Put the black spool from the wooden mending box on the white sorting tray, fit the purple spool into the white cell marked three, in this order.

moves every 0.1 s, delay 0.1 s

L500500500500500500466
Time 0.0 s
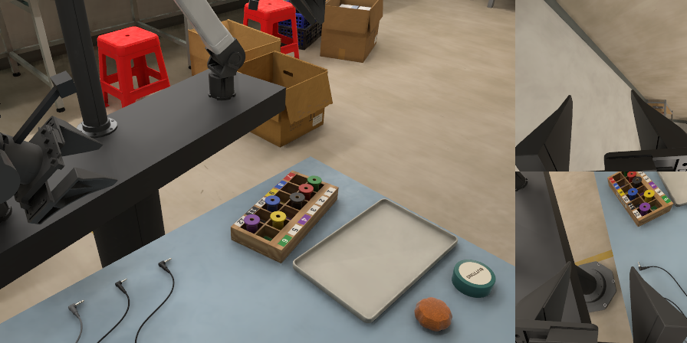C535 R445599403559568545547516413075 L541592537562577489480530593075

L499501494500503499500
L497503486501507498500
L494507471502515498500
L490512456503523497500
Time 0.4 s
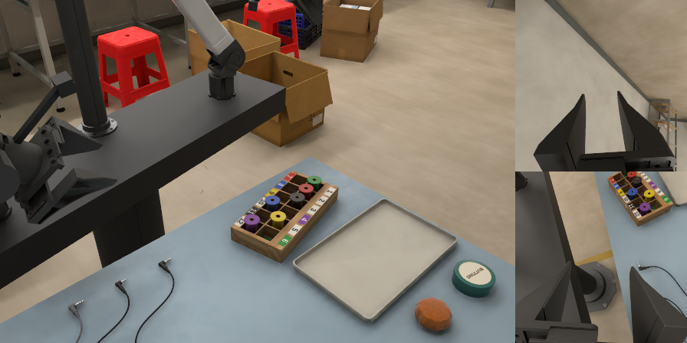C535 R445599403559568545547516413075 L541593532562577485487529595041

L486515444504529496500
L484515437504532496500
L484514434503533495500
L484515433503534495500
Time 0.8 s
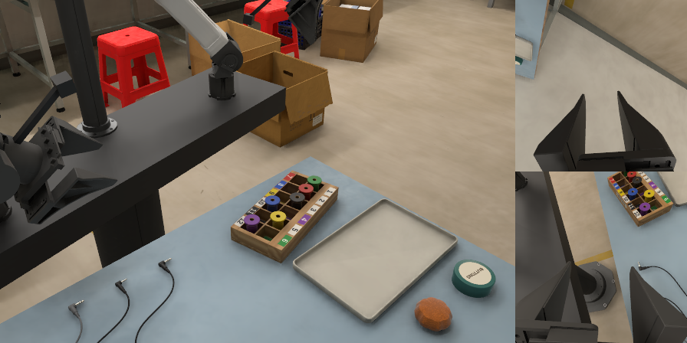C535 R445599403559568545547516413075 L536598510556575464527524593041

L484517434503533495500
L485519434503533496500
L485520433503533496500
L484520432502533496500
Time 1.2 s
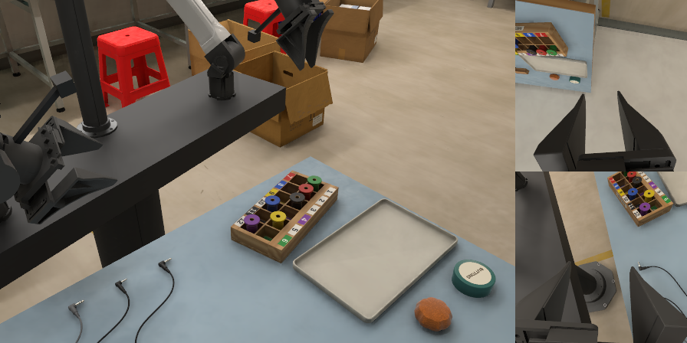C535 R445599403559568545547516413075 L531603485540573445567518572041

L484519432500533495500
L486517432499533493500
L486519431499533493500
L487520431498533493500
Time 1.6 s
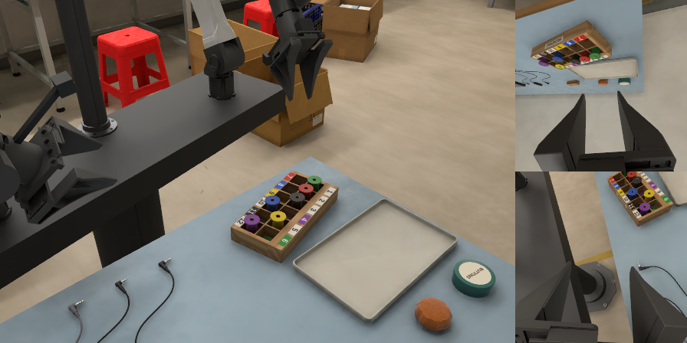C535 R445599403559568545547516413075 L525610460519571432592512538041

L489519431496532492500
L489519433495532492500
L489518441495528493500
L490517451495524494500
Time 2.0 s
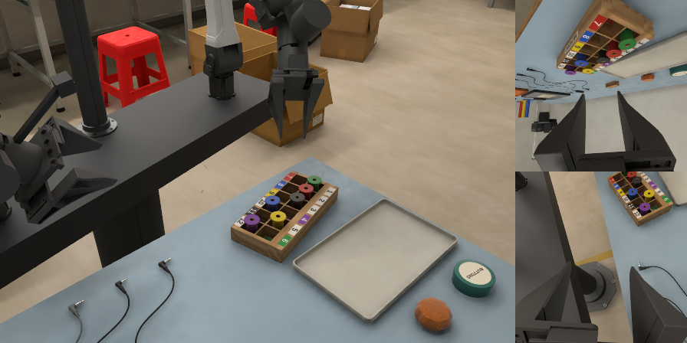C535 R445599403559568545547516413075 L521618438497568426600505500041

L493514462495519495500
L495509472496514497500
L497504482497508498500
L499500489
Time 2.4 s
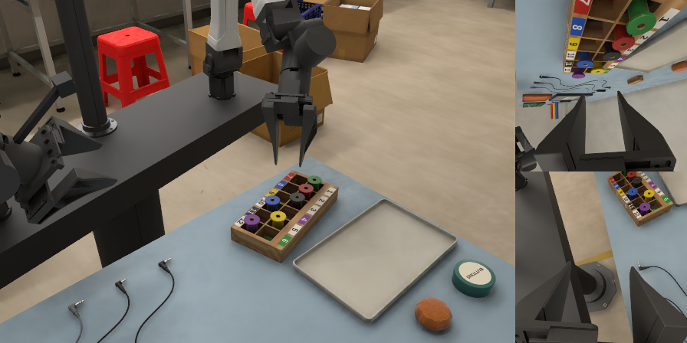C535 R445599403559568545547516413075 L519622428486566426598501482041

hold
L500498493498502499500
hold
L504501494499501499500
L509505495500499499500
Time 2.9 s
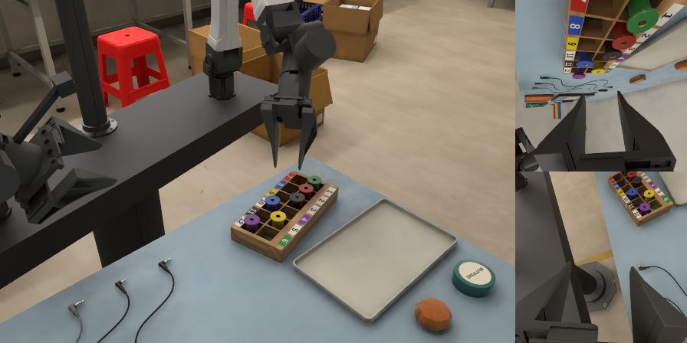C535 R445599403559568545547516413075 L519623428486566426598501482041

L512512494502498499500
L514518491503497500500
L516522489503497501500
L515523489502497501500
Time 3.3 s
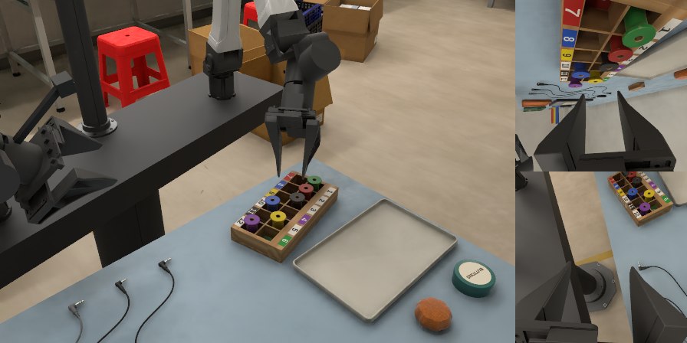C535 R445599403559568545547516413075 L522629426487569429599503484041

L511523493502498501500
L506523498502498500500
L503520500
L503516500
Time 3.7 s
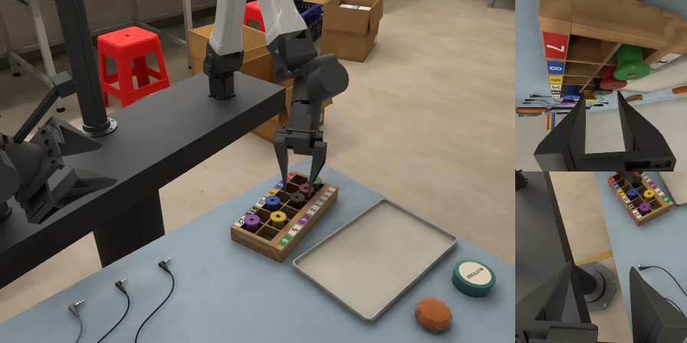C535 R445599403559568545547516413075 L524637425487570430599504485041

L502513501
L500511502501499501500
hold
L499507504
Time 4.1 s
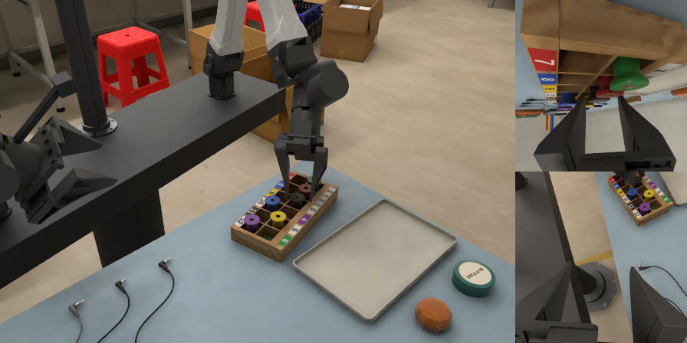C535 R445599403559568545547516413075 L524638424488570429599503486041

L499506503501499501460
hold
hold
hold
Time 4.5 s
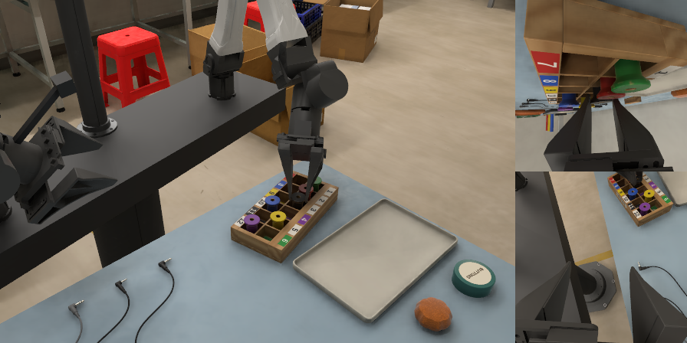C535 R445599403559568545547516413075 L524638424488570429599503486026

hold
L501498501500499500500
L503487497499499499500
L504478496498499499500
L505471495
L504466494
L505464494496500498500
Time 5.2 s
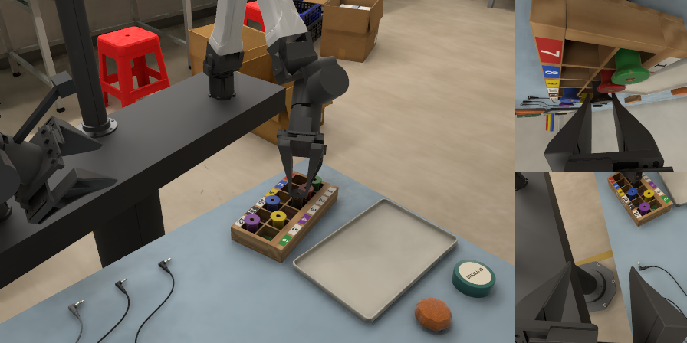C535 R445599403559568545547516413075 L524634424487570430599503486026

L506461490497499498500
L506458483497498498500
L514470474498495499500
L521491465501493500500
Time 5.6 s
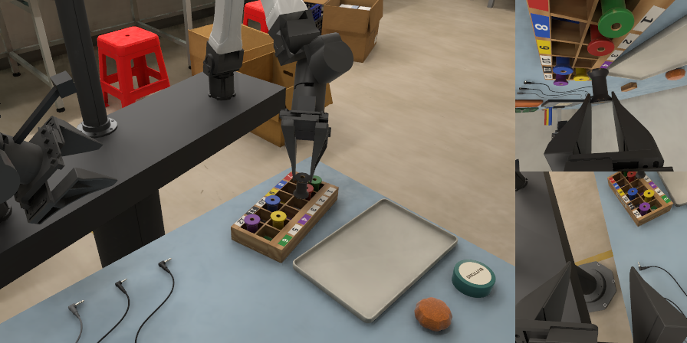C535 R445599403559568545547516413075 L526623420490568428599501487026

L527507457503491501500
L530514454504489502500
L528518459504489502500
L526523463503490501500
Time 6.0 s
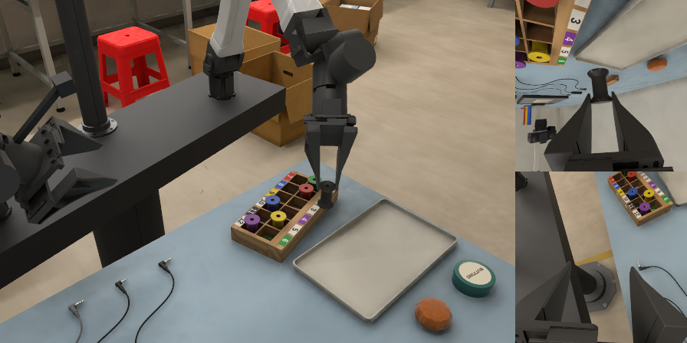C535 R445599403559568545547516413075 L537622405498569428600502499026

L521528471502492500500
L516529477500494500500
L511525482499496500500
L508517486499497499500
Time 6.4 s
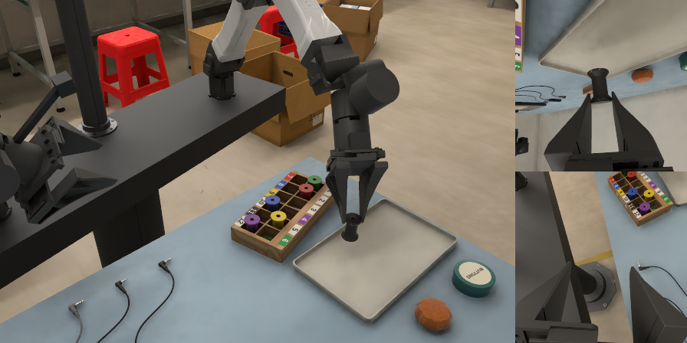C535 R445599403559568545547516413075 L544631395505570429600502508026

L505510490
L503504493
hold
hold
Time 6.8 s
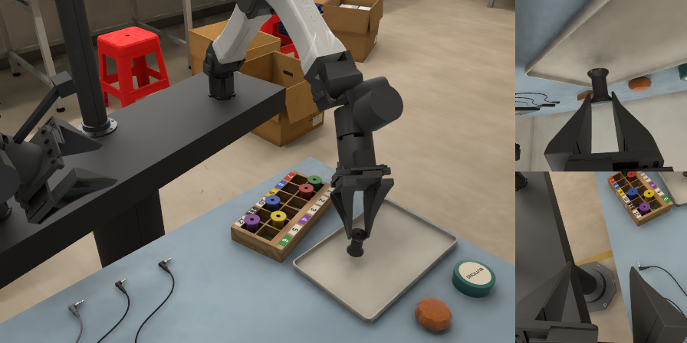C535 R445599403559568545547516413075 L546634394506570429600501510026

L501503495
L500510497500500499500
L499517499501500498500
L500521498500501498500
L500524498500501497500
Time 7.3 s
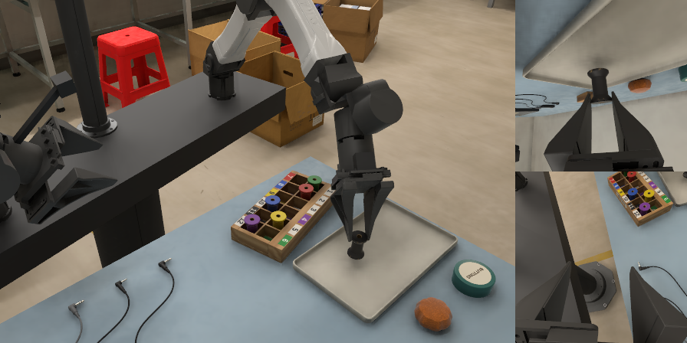C535 R445599403559568545547516413075 L546636393507570429599500510026

L500523498500500498500
L499521500
hold
L497516502502501500500
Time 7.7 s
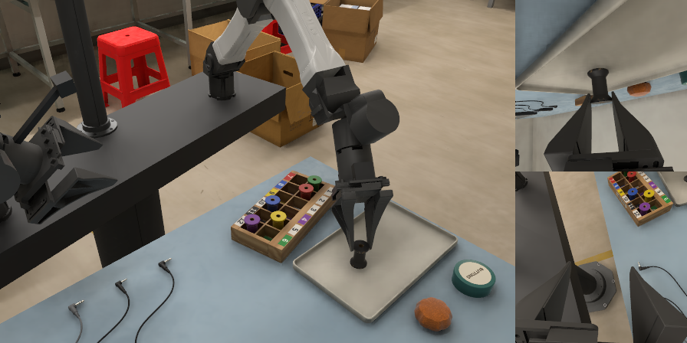C535 R445599403559568545547516413075 L547639391509568427599497510026

hold
hold
L496515504503500501500
L497515504502499501500
L500517506503498502500
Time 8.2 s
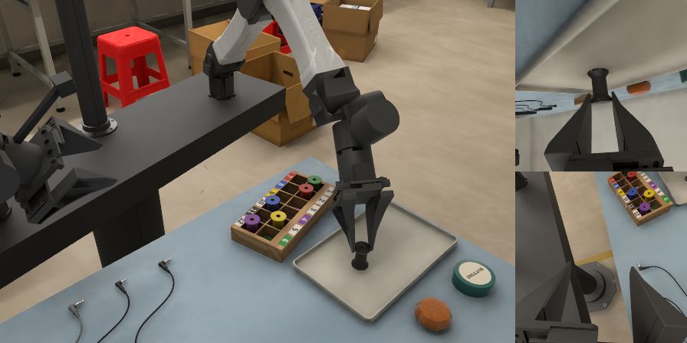C535 R445599403559568545547516413075 L548639391510567427599497510026

L503519509
L501519509
hold
hold
L501519509504498502514
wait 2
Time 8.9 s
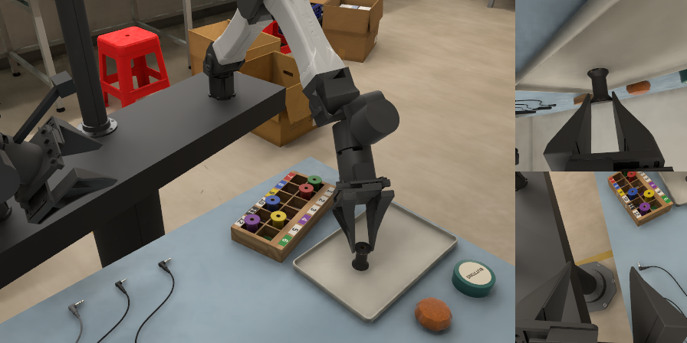C535 R445599403559568545547516413075 L548639391510567427599497511040

hold
L502507505502499501500
L505487500499499500500
L499471500499500500500
L486461503500501500500
L472457507499502500500
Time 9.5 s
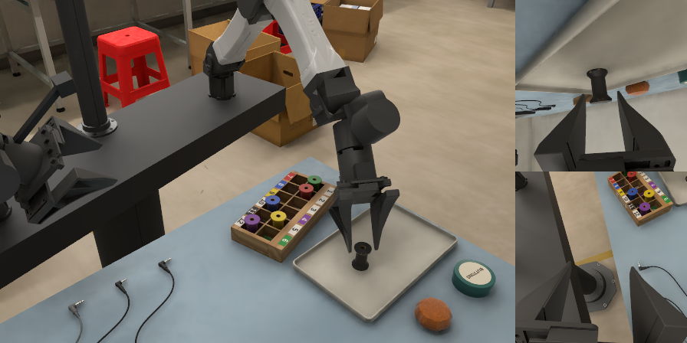C535 R445599403559568545547516413075 L547637392509569428599498511040

L457461511497502499500
L444474517498502500500
L439487521499502501500
L440496524501501502500
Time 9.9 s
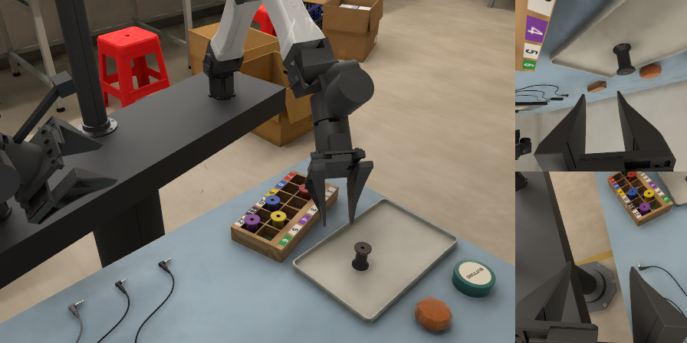C535 R445599403559568545547516413075 L532627397507568427600498508040

L442501526
L448502523501500501500
L456502519
L467500513
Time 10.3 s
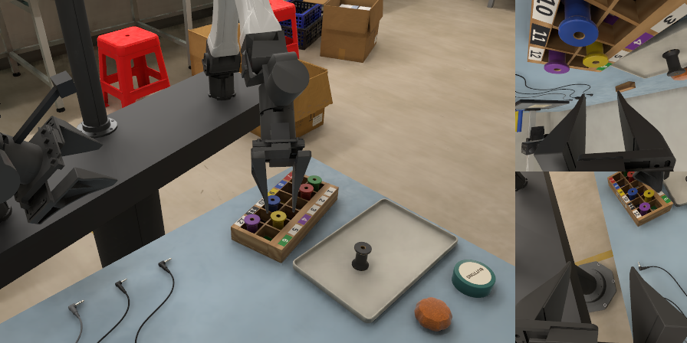C535 R445599403559568545547516413075 L511629406504570428600500506040

L478499508498499500500
L488497503
L494496501
hold
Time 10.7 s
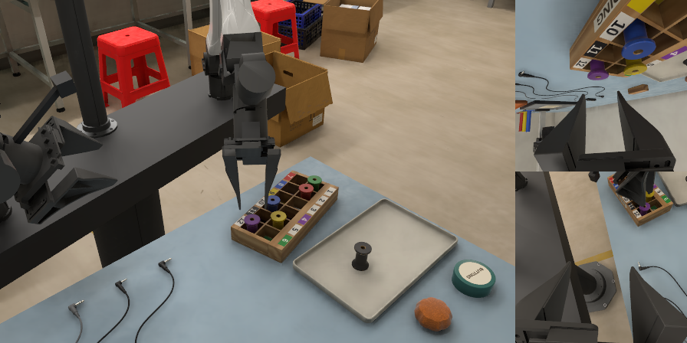C535 R445599403559568545547516413075 L504630409505570428600500506040

L498496500
hold
L498501500499499500500
L499511501501499501500
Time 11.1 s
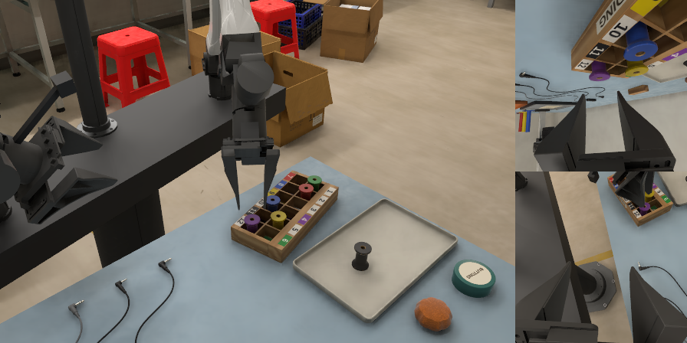C535 R445599403559568545547516413075 L503630409505570428600500507040

L499519500
L499525500501499501500
L499526501
L500522502
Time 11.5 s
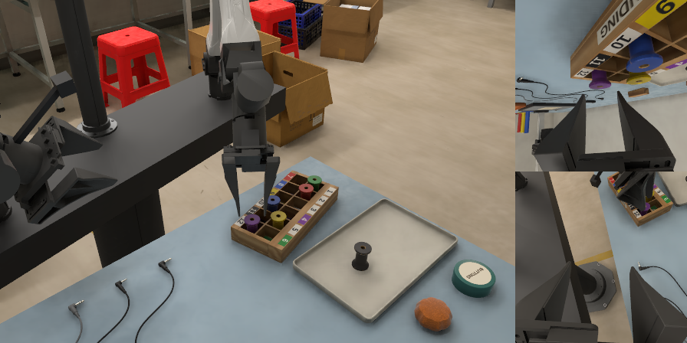C535 R445599403559568545547516413075 L504636408505569428600501507040

L499516502
hold
hold
hold
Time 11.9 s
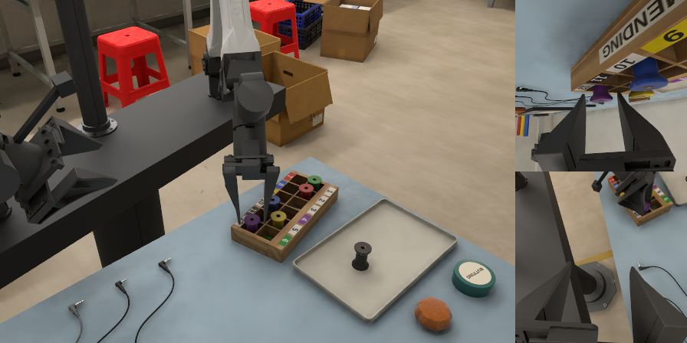C535 R445599403559568545547516413075 L504638408505570429600501507040

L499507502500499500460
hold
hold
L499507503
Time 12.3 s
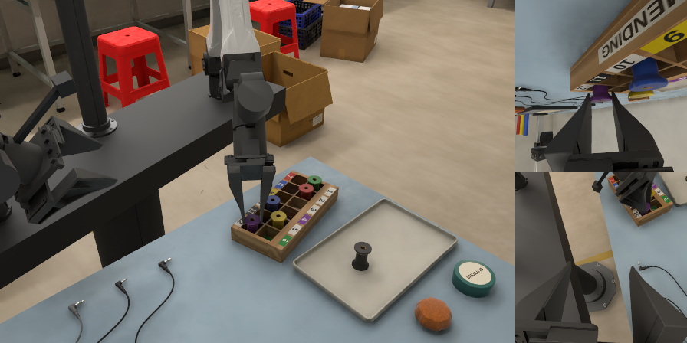C535 R445599403559568545547516413075 L504638408505569428600500508026

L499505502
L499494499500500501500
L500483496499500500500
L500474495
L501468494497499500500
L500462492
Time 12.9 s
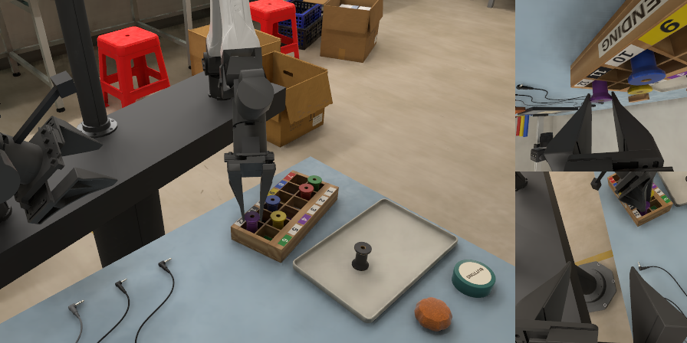C535 R445599403559568545547516413075 L504634408505570429600501508027

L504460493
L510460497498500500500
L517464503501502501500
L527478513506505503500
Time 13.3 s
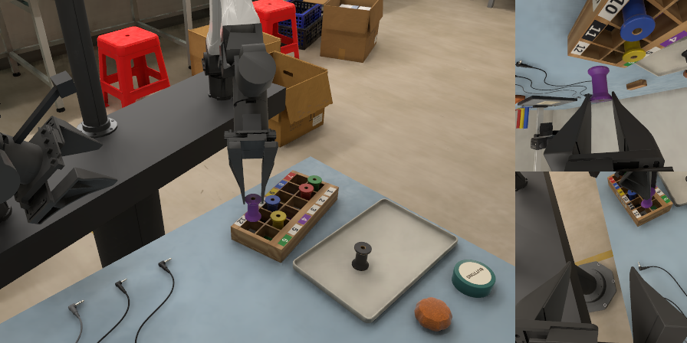C535 R445599403559568545547516413075 L506623408504570429600501507026

L534492520511508504500
L535500524513510505500
L532503522512511506500
L526508521511511506500
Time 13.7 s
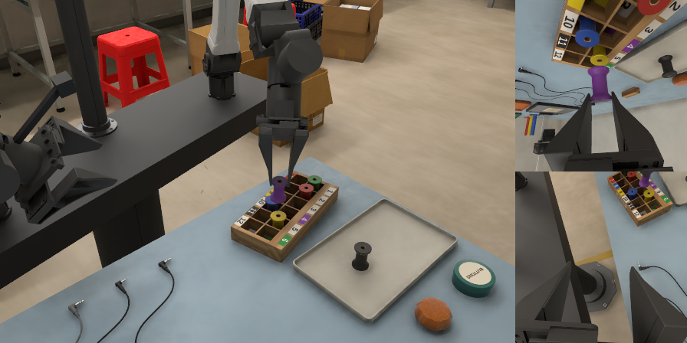C535 R445599403559568545547516413075 L518622416493580440600507497026

L520511520510510505500
L513510515508507504500
L509507510506505503500
L505504504
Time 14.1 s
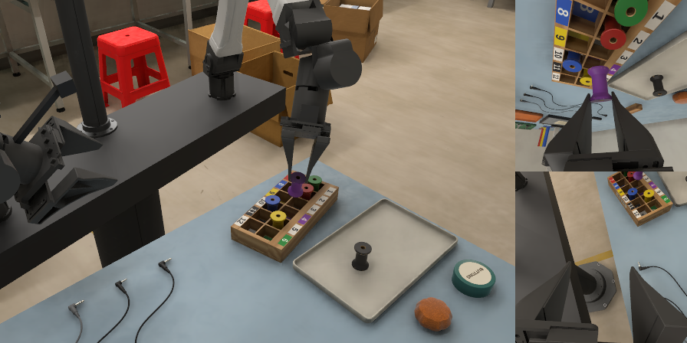C535 R445599403559568545547516413075 L524625422483585450599512488026

L503502501
L502501500500501501500
hold
L501503500
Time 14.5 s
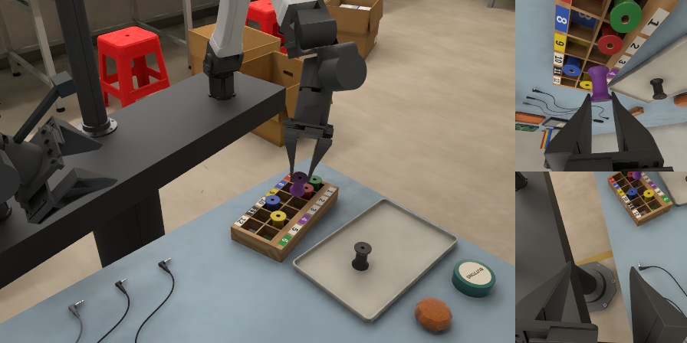C535 R445599403559568545547516413075 L524625423483585451598513487026

L498508500501502499500
L495515501502503498500
L496521503
L496523505502502499500
L499521506502501500500
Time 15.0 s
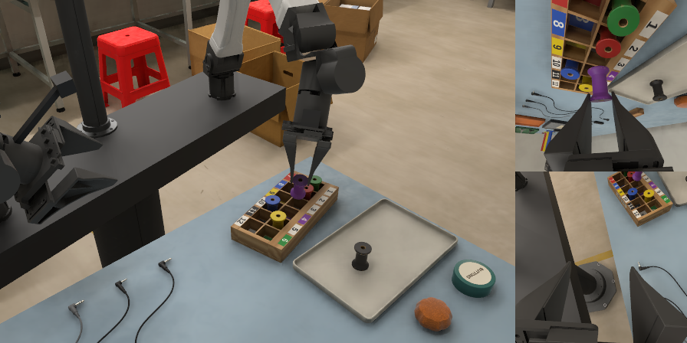C535 R445599403559568545547516413075 L523628423483586451598511486026

L503518506501500500500
L503516503
L503514501
L498512499
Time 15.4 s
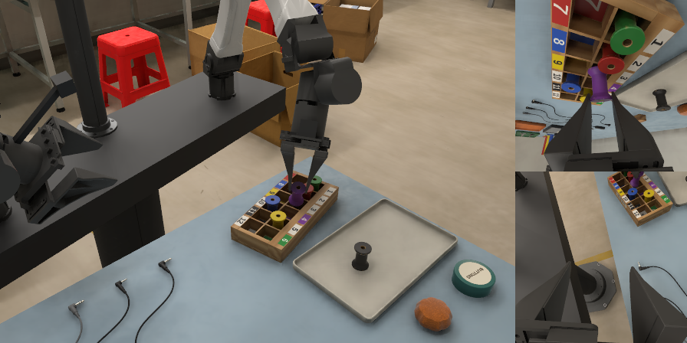C535 R445599403559568545547516413075 L524632424484586451598510486026

L493512500501501502500
L497509503497499501500
L500506506493498500500
L498506508488499499500
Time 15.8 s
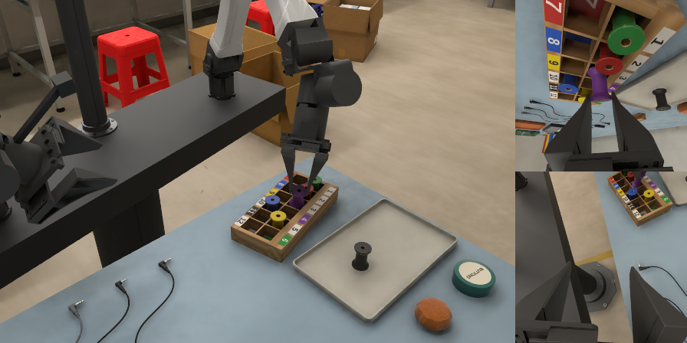C535 R445599403559568545547516413075 L524634423484584448598510486026

L499503508484499498500
L499502506484499498500
L500502504487499498500
L501503501491500499500
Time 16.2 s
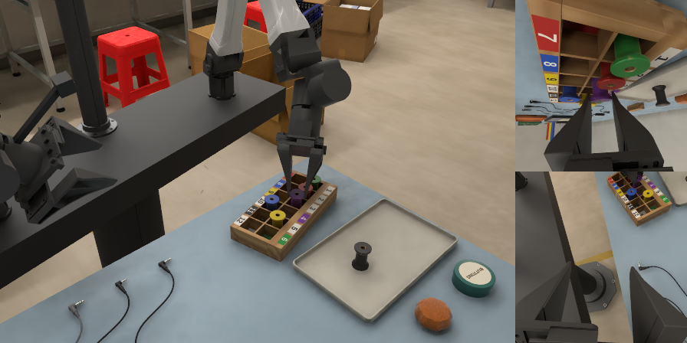C535 R445599403559568545547516413075 L523636424487574434599504485026

L501502500494500499500
L501499499
hold
L501498500
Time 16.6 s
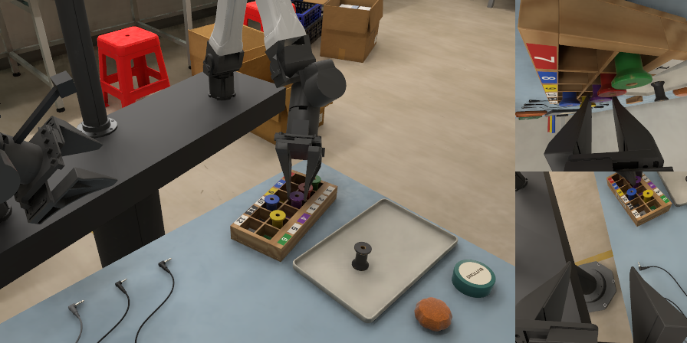C535 R445599403559568545547516413075 L524638424488570430599502484026

hold
L501498500498499501516
hold
hold
L500498500499500500500
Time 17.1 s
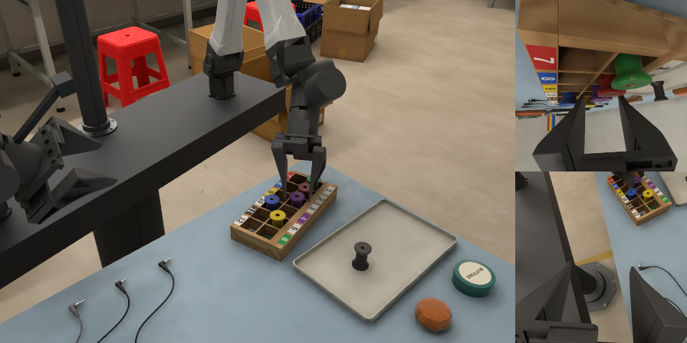C535 R445599403559568545547516413075 L524638424488570429599502485042

L500497500
L502489498498500500500
L503479496
L504467496498500499500
L505459498497500498500
L502458511497500498500
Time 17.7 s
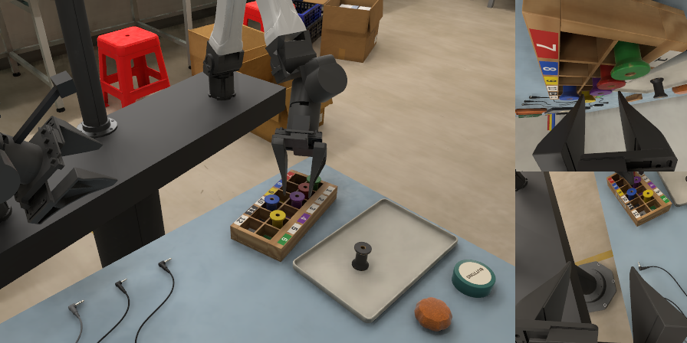C535 R445599403559568545547516413075 L524633424487570429599502485042

L499461525499500499500
L497465535500500500500
L494471541
L492479540502501502500
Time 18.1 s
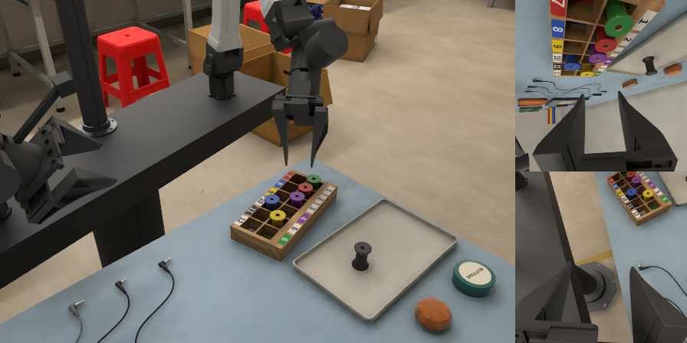C535 R445599403559568545547516413075 L524619432489568428599500485042

L492484535
L493489526
L494493519501501501500
hold
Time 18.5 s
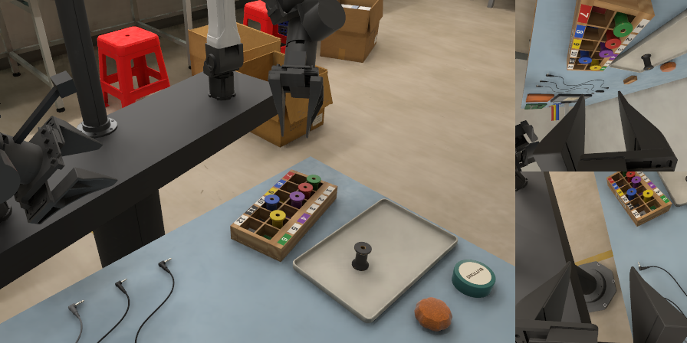C535 R445599403559568545547516413075 L522613443488569429599501485042

hold
L497500504
hold
hold
L498500504
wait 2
L498500504500501501500
hold
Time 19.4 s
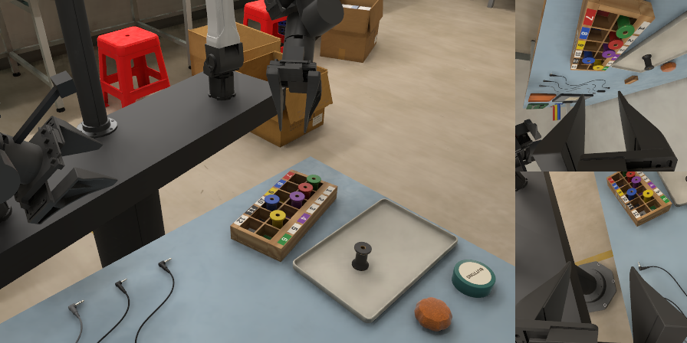C535 R445599403559568545547516413075 L522613444488570429599502484042

hold
hold
hold
hold
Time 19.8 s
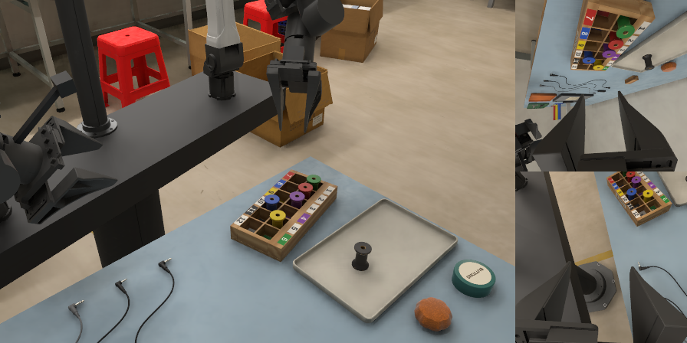C535 R445599403559568545547516413075 L522613444487570429599502484042

hold
hold
hold
hold
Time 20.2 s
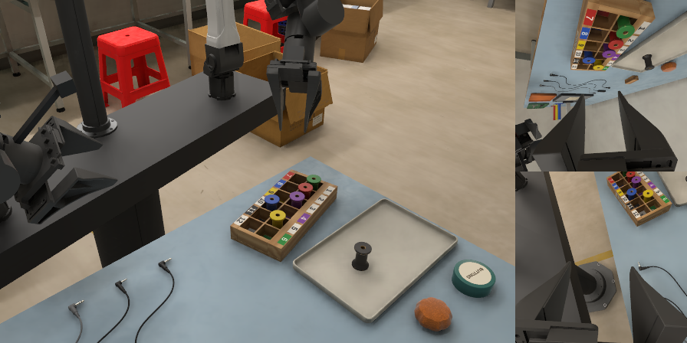C535 R445599403559568545547516413075 L522613444487570429599502484042

done
